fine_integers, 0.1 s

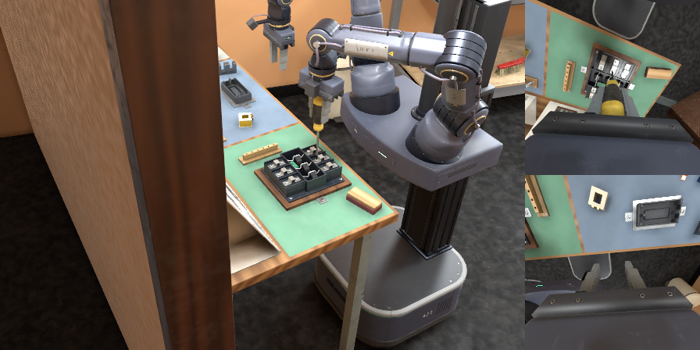R 340 -290 1028, 0 0 -100, 0 -100 0, 45. L 418 57 1063, 0 0 -100, -28 96 0, 29. Base. Camera 1146 1092 1915, -36 -67 -64, -88 48 0
33975,-29001,102781,-31392,-61,24,4545,41758,5674,106280,4486,-31061,15,2886,0,0,0

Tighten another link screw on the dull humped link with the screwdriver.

33941,-29010,102784,-31389,-67,18,4545,41726,5665,106495,10714,-29511,2,26,-1,2,0
